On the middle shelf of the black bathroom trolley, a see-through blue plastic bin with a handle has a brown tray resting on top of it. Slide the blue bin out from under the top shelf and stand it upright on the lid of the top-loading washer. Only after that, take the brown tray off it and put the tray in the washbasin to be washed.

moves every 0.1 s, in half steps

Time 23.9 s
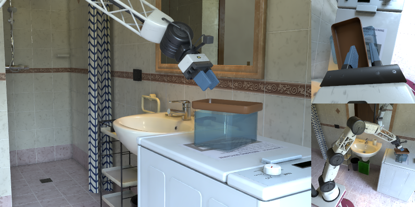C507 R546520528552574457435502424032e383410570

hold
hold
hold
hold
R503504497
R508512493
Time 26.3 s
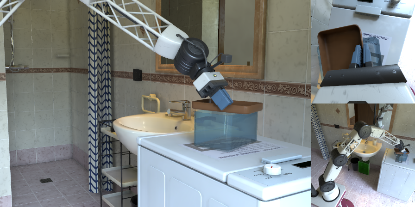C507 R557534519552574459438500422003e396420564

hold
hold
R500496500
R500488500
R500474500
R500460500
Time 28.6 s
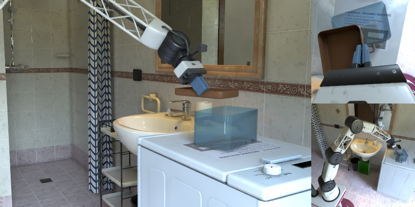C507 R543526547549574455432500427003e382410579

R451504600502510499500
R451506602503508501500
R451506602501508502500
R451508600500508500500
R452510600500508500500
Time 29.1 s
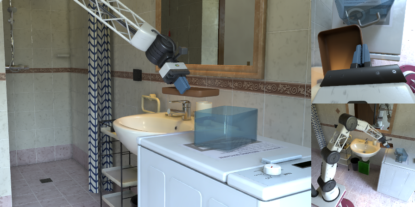C507 R528528576545574451426500433003e375406591

R453516601500508500500
R456518603502508499500
R457520602502508499500
R457524602501508502500
R457526602501506502500
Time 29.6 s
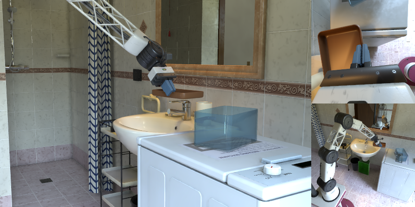C507 R517533603541574447421500438003e371405602

R459528602500506500500
R461530601500506500500
R463534600502506499500
R465538600502506499500
R465540600500506500500
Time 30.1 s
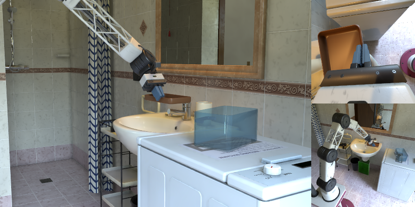C507 R506541630538574445418500443003e371408614

R467542599501506502500
R467542599501506502500
R468546597502506499500
R471554593
R473564586500504500500
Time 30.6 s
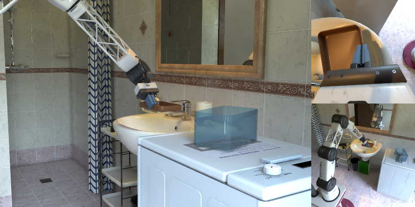C507 R498553655535575444415500447003e375414629

R477572577500504500500e532536559
R481576565
R488578552502502499500
R493582544
R496584533500502500500
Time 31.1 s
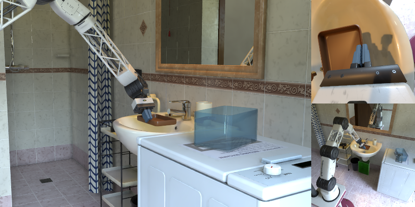C507 R494574672534575443414500450003e383425642

R498584526
R502582518
R504576511
R502562506
R501544504
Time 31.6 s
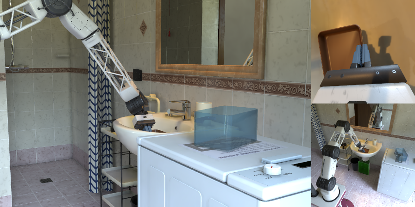C507 R494593676533574442413500450003e392438650

R501534502
R502528499
R500524500
R500518500
R500510500
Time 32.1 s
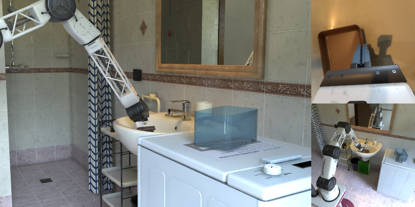C507 R494601676533574442413500450003e395442652

hold
hold
hold
R500500500500500500523
hold
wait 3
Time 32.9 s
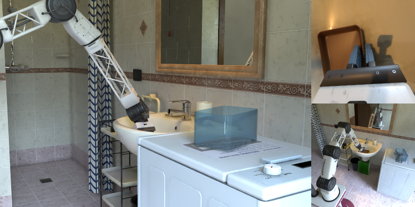C507 R494602676533574442413500450022e395443652

hold
hold
hold
R499494503
R496486508
R492470515
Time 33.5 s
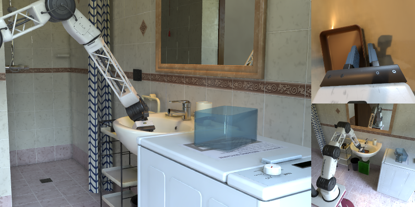C507 R494600677533575442413500450026e394442652

R484452522
R476432524
R471422522
R464414514
R455402504
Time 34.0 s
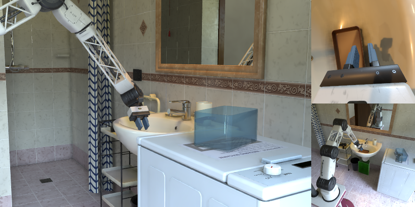C507 R486580682534574442414500450026e384431650

R449396498
R446398495
R449406493
R458418495
R467438496
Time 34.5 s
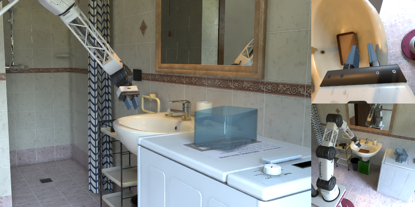C507 R474556681534575442414500450026e366414641

R478458497
R489478497
R496492499
hold
hold
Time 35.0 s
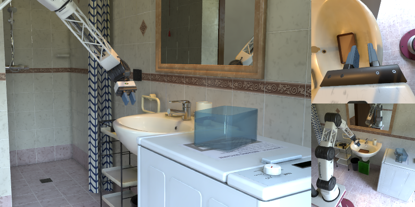C507 R471552680533574442413500450026e361410639

hold
hold
hold
hold
hold
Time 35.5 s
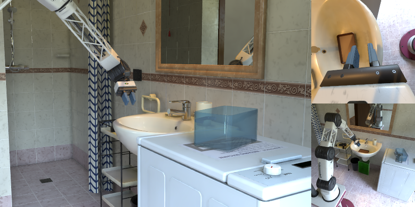C507 R472552680533574442413500450026e362410639

done
